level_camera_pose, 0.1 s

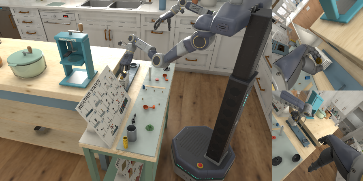R 198 587 1579, -17 98 -3, -97 -17 -20, 96, tips 15 -12 123, 21 106 124, 4 106 125, -13 107 122, -28 104 102. L -103 787 1269, -1 100 -1, 50 1 87, 31, tips 15 -24 125, 23 -70 126, 6 -70 125, -10 -40 66, -21 -39 59. Base. Camera 1705, -1 61 80, 100 2 0
R549647645483598497403483480096t500500500i500500500m500500500r500500500l500500500 L474697567499600499550501587031t500500500i500500500m500500500r500500500l500500500 B500500500

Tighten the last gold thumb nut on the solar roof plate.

Ll501500500
